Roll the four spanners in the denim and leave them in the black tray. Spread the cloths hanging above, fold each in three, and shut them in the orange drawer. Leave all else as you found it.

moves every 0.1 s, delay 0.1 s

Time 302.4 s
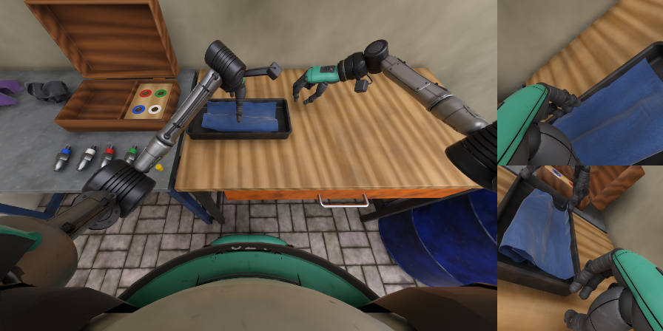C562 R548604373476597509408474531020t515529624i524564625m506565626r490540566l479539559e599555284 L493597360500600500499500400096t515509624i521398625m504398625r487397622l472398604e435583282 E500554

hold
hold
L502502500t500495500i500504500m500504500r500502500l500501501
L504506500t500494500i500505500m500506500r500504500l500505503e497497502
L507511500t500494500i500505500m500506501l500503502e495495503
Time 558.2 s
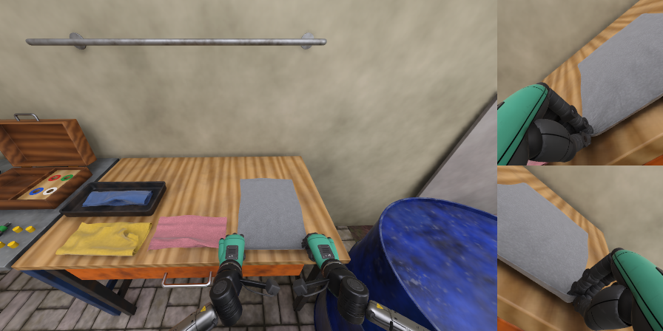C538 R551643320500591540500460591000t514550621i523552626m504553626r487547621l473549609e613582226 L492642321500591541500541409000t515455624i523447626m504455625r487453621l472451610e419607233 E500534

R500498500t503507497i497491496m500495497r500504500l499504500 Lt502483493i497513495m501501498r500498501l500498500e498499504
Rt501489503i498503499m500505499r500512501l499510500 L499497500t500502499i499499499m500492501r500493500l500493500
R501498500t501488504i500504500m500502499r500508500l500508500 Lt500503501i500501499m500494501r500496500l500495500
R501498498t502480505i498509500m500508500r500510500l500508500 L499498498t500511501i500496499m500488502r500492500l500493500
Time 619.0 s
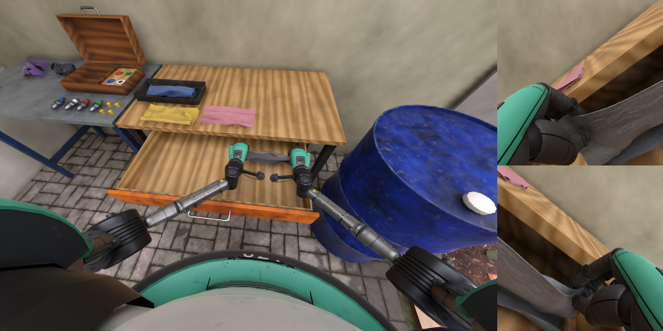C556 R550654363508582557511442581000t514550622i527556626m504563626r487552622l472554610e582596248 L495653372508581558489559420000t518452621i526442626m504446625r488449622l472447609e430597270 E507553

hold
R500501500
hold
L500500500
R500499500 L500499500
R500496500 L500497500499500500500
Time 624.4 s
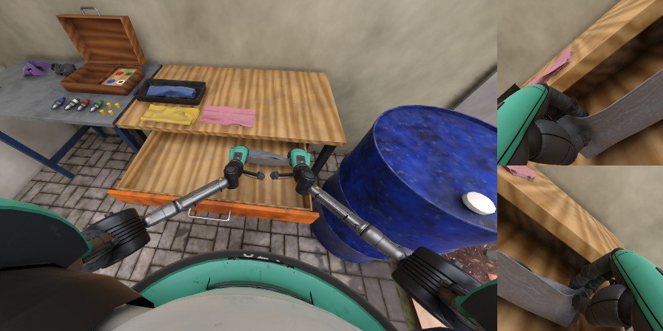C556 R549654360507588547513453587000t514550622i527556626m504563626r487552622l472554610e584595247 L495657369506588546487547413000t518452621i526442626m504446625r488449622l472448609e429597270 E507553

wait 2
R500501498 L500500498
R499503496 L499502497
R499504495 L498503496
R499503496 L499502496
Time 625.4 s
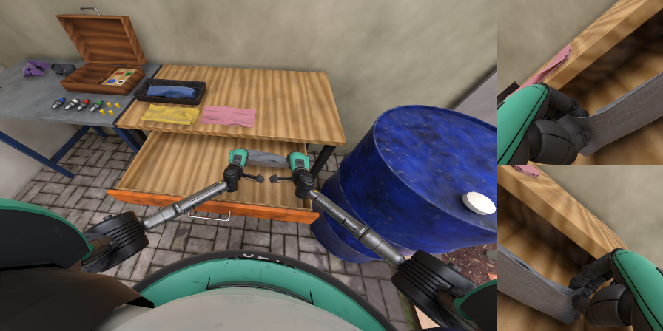C556 R549657358507588547513453587000t514550622i527556626m504563626r487552622l472554610e584596246 L494659366506588546487547413000t518452621i526442626m504446625r488449622l472448609e429598269 E507553

R499504496 L499502495
R499504496 L499502495500500499500
R499504496e502499500 L499502496
R499504495 L499502496
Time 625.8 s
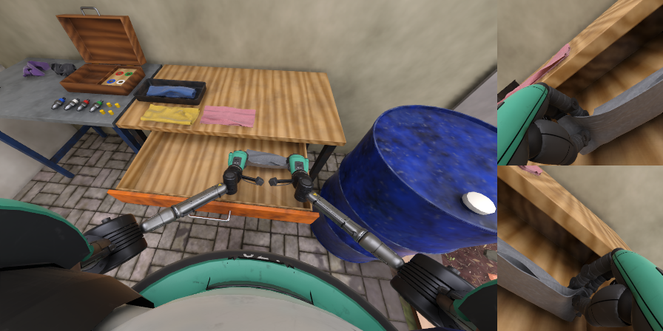C556 R548658356507588547513453587000t514550622i527556626m504563626r487552622l472554610e583597245 L494660365507588546488547413000t518452621i526442626m504446625r488449622l472448609e428598267 E507553

R499503496 L499503496
R499504495 L499503496
R499504495 L499502496
R499504496499500500500 L499502495
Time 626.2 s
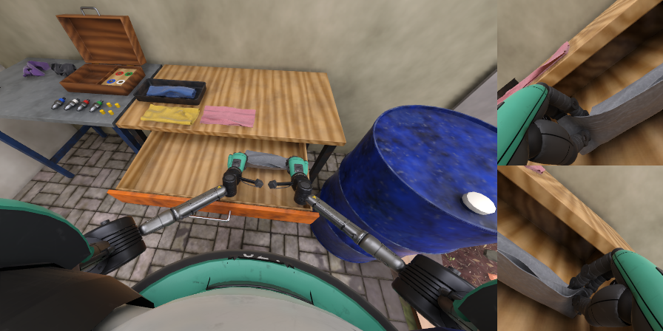C556 R548660354507588547513453587000t514550622i527556626m504563626r487552622l472554610e584597244 L493661363507588546488547413000t518452621i526442626m504446625r488449622l472448609e428598266 E507553

R499504496 L499503495
R499504496 L499503496
R499504495 L499503496
R499503496 L499502496499501500500
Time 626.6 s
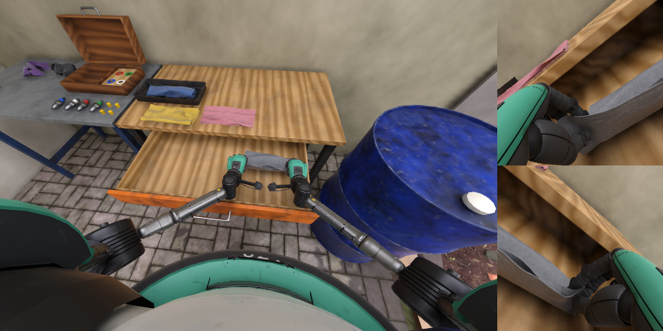C556 R547662353507589546513454588000t514550622i527556626m504563626r487552622l472554610e583597243 L493662361507588546488547413000t518452621i526442626m504446625r488449622l472448609e427599265 E507553

R500503496 L499502495
R500504496 L499502496
R499504495499500500500 L500503496
R499504495 L500503496
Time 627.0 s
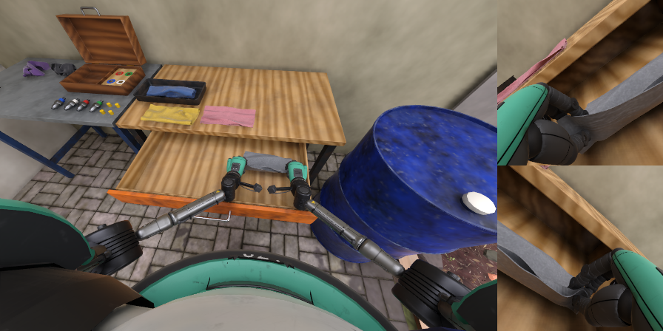C556 R547663351507589546513454588000t514550622i527556626m504563626r487552622l472554610e583598242 L492663359507589546487546412000t518452621i526442626m504446625r488449622l472448609e426599264 E507553

R499504496 L499503495
R500504496 L499502495499500500500
R499504496 L499502496
R500503497 L500502497
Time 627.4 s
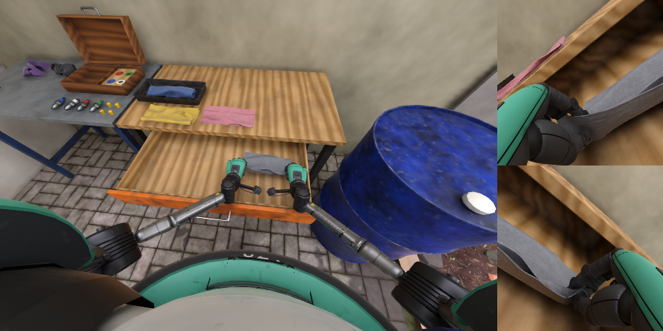C556 R547665349507589545513454588000t514550622i527556626m504563626r487552622l472554610e583598241 L492665358507589545487546412000t518452621i526442626m504446625r488449622l472448609e426599263 E507553

hold
R500500499499500500500
hold
hold
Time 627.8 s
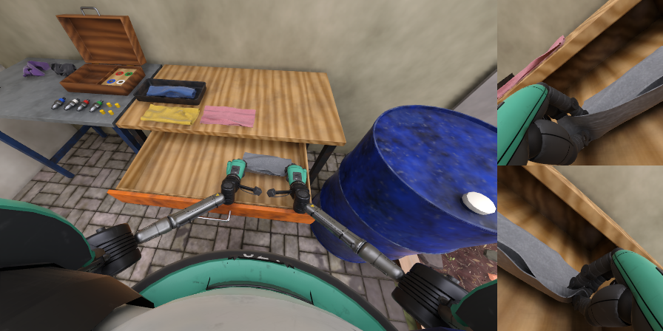C556 R547666348507589545513455588000t514550622i527556626m504563626r487552622l472554610e583598241 L492665357507589545487546412000t518452621i526442626m504446625r488449622l472448609e426599263 E507553

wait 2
R500500500
R500501499 L499500499
R499502496 L499502496
R499503495t505524487i493482492 L499503494t501478488m500507496
Rt503512494i493488495m500491497r500503500l500503500 Lt500489495i494513495m500504498r500497500l500497500
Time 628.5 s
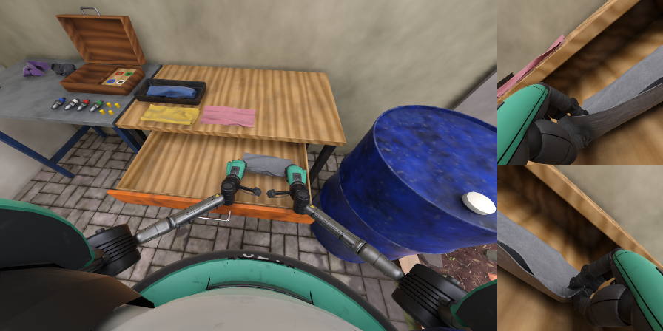C556 R547666347507589545513455588000t514550622i527556626m504563626r487552622l472554610e583598240 L492666356507589545487545412000t518452621i526442626m504446625r488449622l472448609e426599262 E507553

R500500498t501494500i493497498m500495498r500506500l500505500 Lt498505501i495504498m500498500r500493500l499494500
R500499499t501483502i495505499m500499499r500508500l500506500 L500499500t498515503i497498499m500493501r500493499l500492500
R500499498t504485503i497503500m500496499r500505500l500505500 L500498498i497500499m501495500r500494500l500493500e497499502
R500498497t503483502i498509500m500503500r500507500l501506500 L499498496t499516502i498493500m501492500r500492500l500492500
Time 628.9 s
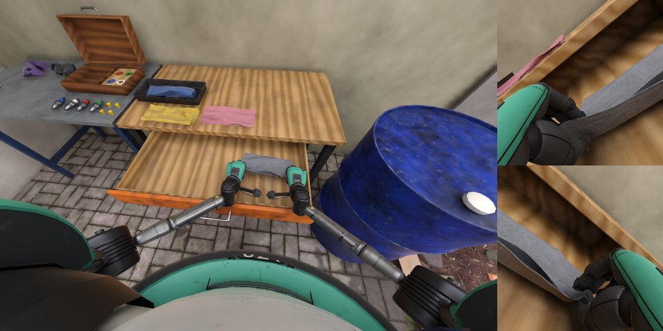C556 R547667347507589545513455588006t514539623i522558625m504561625r487559622l472559610e583598239 L492666355507589545487546412005t515462623i522441625m504441625r488443621l472440609e425599262 E507553

R499498495t501493501i500505500m500503500r500504500l500506500 L499499494t500506501i499496500m500497500r500495501l500495500
R499499493t500491500i500506500m500507500r500507500l500507500 L499499491t500506500i500493500m500494500r500493500l500493500
R499499492t499495500i501502500m500503500r500503500 L499498489t500502500i501496500m500497500l500496500
R499499491t499491500i500505500m500505500r500505500l500506500 L498498488t500504500i500495500m500495500r500494500l500495500
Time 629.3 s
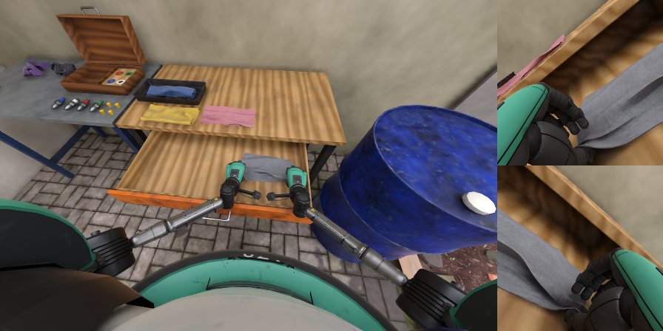C556 R546666344507589545513455588022t516529624i521566625m504565625r487566622l472567610e583598238 L491665352507589545487545412023t515472624i521434625m504435625r488435622l472432609e423599261 E507553

R499499491t499492500 L498498488i500497500
R499498491 L498499487r500498500
R499497492t500493500i500502500m500503500r500503500l500502500 L499497488t500503500i500498500m500498500r500498500l500498500
R500495494m500502500 L499494490l500498500
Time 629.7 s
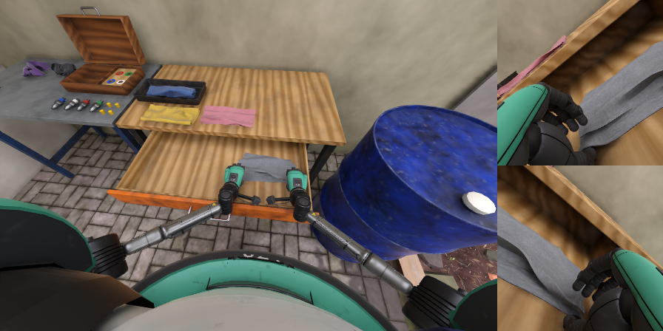C556 R546665341507589545513455588032t515522624i521570625m504569625r487570622l472572610e585598235 L491664347507589545487546412029t515475624i521431625m504431625r488430622l472429609e421599257 E507553

R500490497i500502500m500503500r500503500l500503500 L499489494t500503500i500497500m500497500r500497500l500497500
R500485499t500501500i500502500 L500485498r500498500
R500485500t500503500e509496500 L500485500
R500491500 L500491500
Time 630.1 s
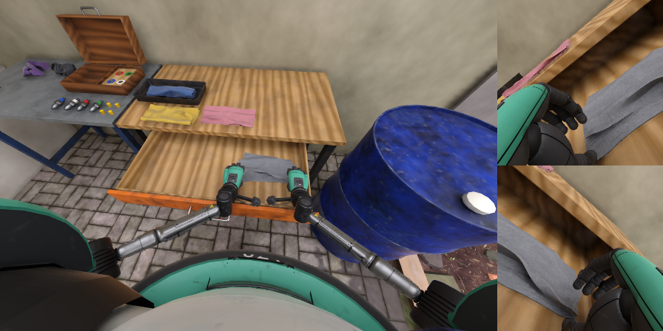C556 R546660339507589545513455588038t515519624i521572625m504572625r487573622l472575610e587597233 L490660345507589545487546412035t514478624i521428625m504428625r488427622l473426609e418599255 E507553

hold
hold
L500500503498499501500t501498500i500501500m500501500r500502500l500502500
L501500506496499501500t501497500i500500501m500500501r500503500l500503500
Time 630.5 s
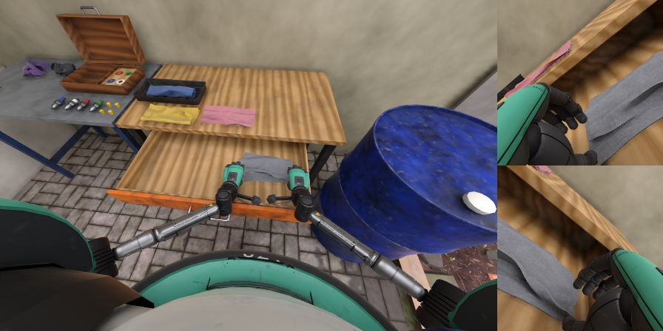C556 R545659339507589544513455588036t515521624i521572625m504573625r487573622l472575610e588597234 L490658345507589545487545412036t514478624i521427625m504428625r488427622l473425609e417598255 E507553

L501500510494500501500t501491499i500503500m500502500
L501501512492500501500t500499500i500501500m500501500
L502501512490500502500t500494499i500504499m500503499
L502502512489500502500t500502500i500502500m500503500r500501500l500501500
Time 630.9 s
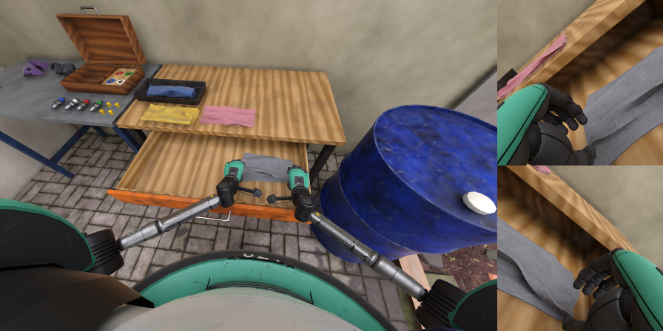C556 R545659339507589545513455588036t515521624i521572625m504573625r487573622l472575610e588597234 L491659349505593536487536408029t515473624i521429625m504429625r488430622l473428609e418598259 E507553

L502503511489500501500t500498500m500501500
L502503511489500501500t500503500m500501500e506494520
L501505510489500502500e507494520
L501507509489500502500e509494519
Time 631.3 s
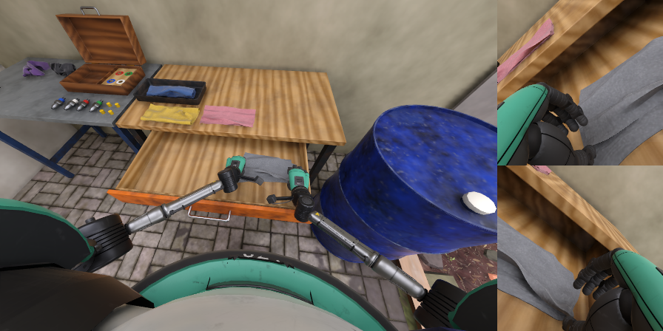C556 R545659339507589545513455588036t515521624i521572625m504573625r487573622l472575610e588597234 L492660353503598520486521403027t515473624i521431625m504431625r488431622l473429609e421596267 E507553

L501509507489500502500
L501508507491500501500
L500507505493500501500
L500505503494500501500
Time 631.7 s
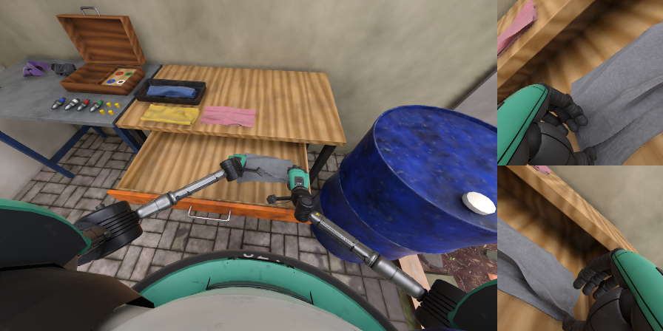C556 R545659339507589545513455588036t515521624i521572625m504573625r487573622l472575610e588597234 L492665355500600506486506401028t515474624i521431625m504432625r488431622l473429609e425594274 E507553

L501502502
hold
hold
hold
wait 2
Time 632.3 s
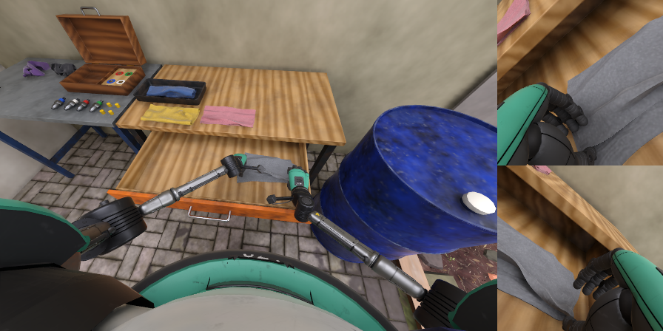C556 R545659339507589545513455588036t515521624i521572625m504573625r487573622l472575610e588597234 L492665356500600502486502401028t515474624i521431625m504432625r488431622l473429609e427594276 E507553

hold
L500501500
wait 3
L500501499
hold
hold
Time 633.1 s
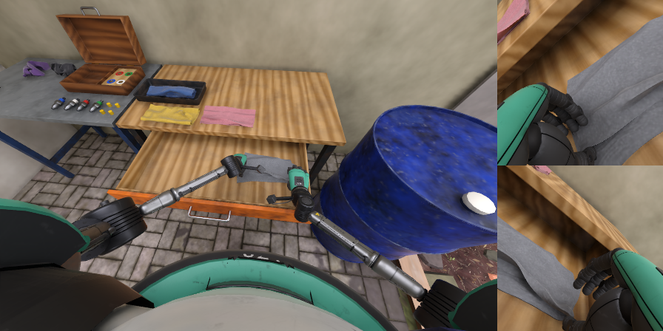C556 R545659339507589545513455588036t515521624i521572625m504573625r487573622l472575610e588597234 L492666356500600502486502401028t515474624i521431625m504432625r488431622l473429609e427594276 E507553

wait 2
L500500500
L499501499
hold
L500502499
hold
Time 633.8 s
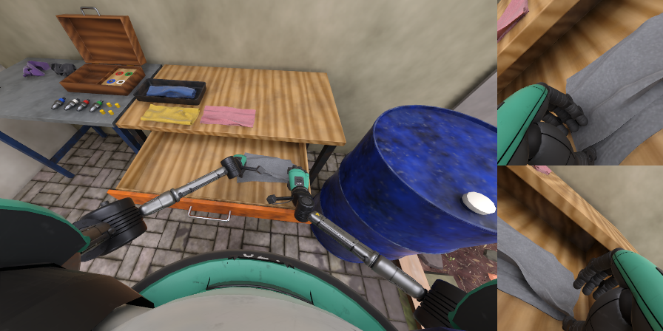C556 R545659339507589545513455588036t515521624i521572625m504573625r487573622l472575610e588597234 L492666355500600502486502401028t515474624i521431625m504432625r488431622l473429609e427594275 E507553

L500501499
L500501500
L500502500
hold
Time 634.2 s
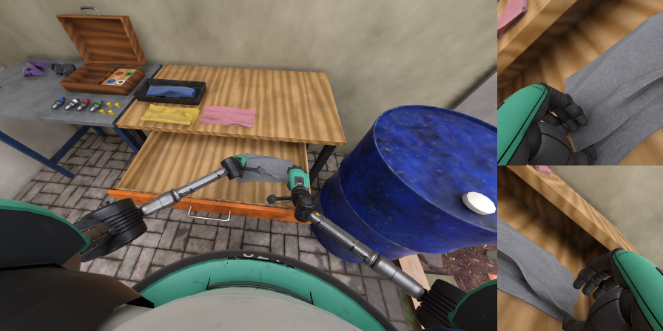C556 R545659339507589545513455588036t515521624i521572625m504573625r487573622l472575610e588597234 L492667355500600502486502401028t515474624i521431625m504432625r488431622l473429609e427594275 E507553

L500500500t500500501
Li500501500r500503500l500503500
Lt500495499i500503499m500501500r500506500l500506500
Lt501492498i500505499m500502500r500506500l500506500
Lm500502500
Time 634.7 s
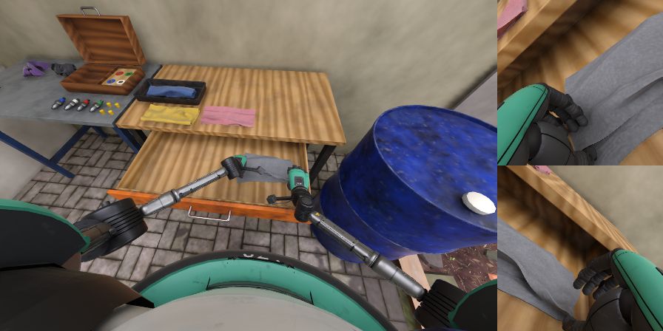C556 R545659339507589545513455588036t515521624i521572625m504573625r487573622l472575610e588597234 L492667355500600502486502401026t515473624i521433625m504432625r488434622l473432609e427594275 E507553

L500500499t500496499m500502500
Lt500499500r500501500l500501500
Lt499501500r500501500l500501500
Lt499502501i500500501r500502500l500502500
